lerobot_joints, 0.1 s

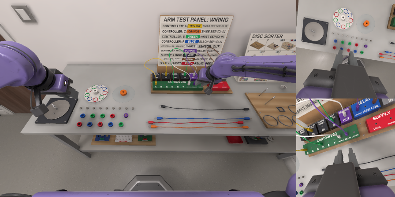R joints 142 39 23 103 -61 -43 65, 599 -280 130, 45 4 -89, -15 -98 -12, 21. L joints 169 76 35 132 -50 -100 80, 421 290 244, 37 0 -93, 0 -100 0, 21. Torso joints 686. Head 0 52. Camera 125 0 595, 62 0 -78, 0 -100 0
{"right_j1.pos": 141.8, "right_j2.pos": 39.1, "right_j3.pos": 23.5, "right_j4.pos": 102.8, "right_j5.pos": -61.5, "right_j6.pos": -43.2, "right_j7.pos": 64.7, "right_grip.pos": 22, "left_j1.pos": 169.4, "left_j2.pos": 76.4, "left_j3.pos": 34.7, "left_j4.pos": 132.3, "left_j5.pos": -49.6, "left_j6.pos": -100.4, "left_j7.pos": 80.0, "left_grip.pos": 22, "t1.pos": 685.6, "pan.pos": 0.0, "tilt.pos": 51.7}

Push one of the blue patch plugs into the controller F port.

{"right_j1.pos": 143.7, "right_j2.pos": 40.7, "right_j3.pos": 24.7, "right_j4.pos": 103.9, "right_j5.pos": -47.4, "right_j6.pos": -50.5, "right_j7.pos": 68.6, "right_grip.pos": 22, "left_j1.pos": 169.5, "left_j2.pos": 76.4, "left_j3.pos": 34.7, "left_j4.pos": 132.3, "left_j5.pos": -49.5, "left_j6.pos": -100.5, "left_j7.pos": 80.1, "left_grip.pos": 22, "t1.pos": 685.4, "pan.pos": -0.1, "tilt.pos": 51.7}
